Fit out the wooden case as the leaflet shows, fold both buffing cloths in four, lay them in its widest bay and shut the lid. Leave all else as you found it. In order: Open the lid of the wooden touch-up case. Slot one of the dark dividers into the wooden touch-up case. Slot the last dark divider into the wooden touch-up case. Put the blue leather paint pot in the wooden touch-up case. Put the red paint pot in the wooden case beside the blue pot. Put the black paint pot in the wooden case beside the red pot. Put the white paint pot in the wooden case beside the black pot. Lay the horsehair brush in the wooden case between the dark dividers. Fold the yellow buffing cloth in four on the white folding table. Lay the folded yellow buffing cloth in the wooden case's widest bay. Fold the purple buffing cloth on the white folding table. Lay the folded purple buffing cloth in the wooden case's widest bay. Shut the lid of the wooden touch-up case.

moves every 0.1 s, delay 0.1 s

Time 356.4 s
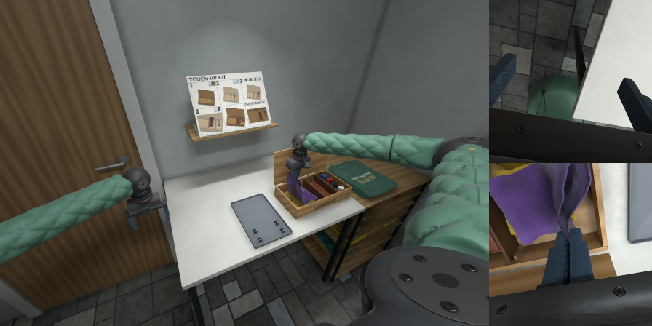C533 R565656447499600500410499456003e645567354 L408659380500600500591500542110e346594269 E465532

hold
hold
hold
hold
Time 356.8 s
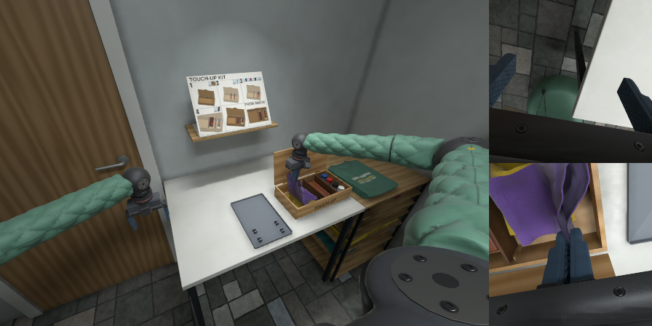C533 R564656447499600500410499456003e645567354 L408659380500600500591500542110e346594269 E465532

R502502499
R504507500
R506511501499500501500
R507514502499500502500
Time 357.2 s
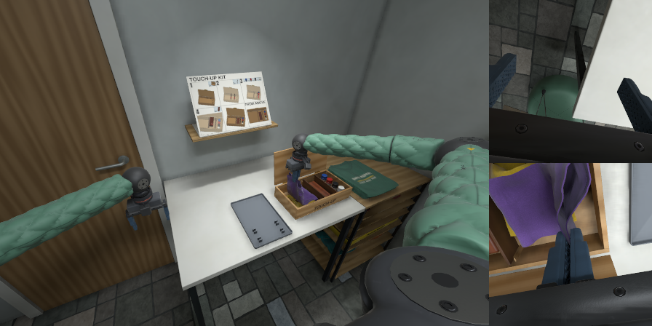C533 R565658448499600500410499456003e645567354 L408659380500600500591500542110e346594269 E465532

R508515503499500503500
R509514503499500503500
R510512503499500503500
R512512503499500503500
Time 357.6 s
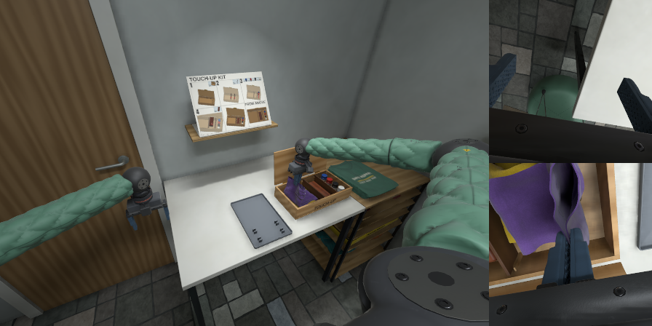C533 R569665449495600498410495456003e644569354 L408659380500600500591500542110e346594269 E465532

R512511504498500503500
R512511505498500503500
R512511505499500504500
R512511504499500504500
